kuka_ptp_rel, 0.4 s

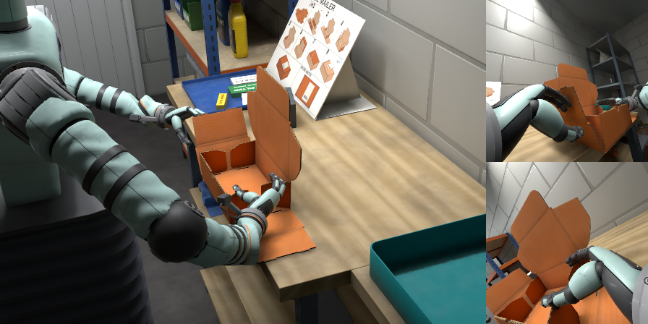R joints 41 54 -83 93 49 43 67, 425 -91 933, -4 100 -7, 99 5 12, 71, tips 19 -1 105, 18 82 105, 7 83 105. L joints -3 54 -30 105 -20 39 77, 355 178 943, 15 -89 -43, -71 20 -67, 40, tips 13 -13 104, 18 -66 106, 4 -65 106. Torso joints 327. Base. Camera 107 -1246 1659, 22 85 -49, 96 -29 -7

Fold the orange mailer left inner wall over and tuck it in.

R: GRIP(72.4)
L: PTP_REL {A1 9.87, A2 0.28, A3 -4.60, A4 -3.69, A5 -9.90, A6 9.94, A7 -8.88}
L: GRIP(40.3)
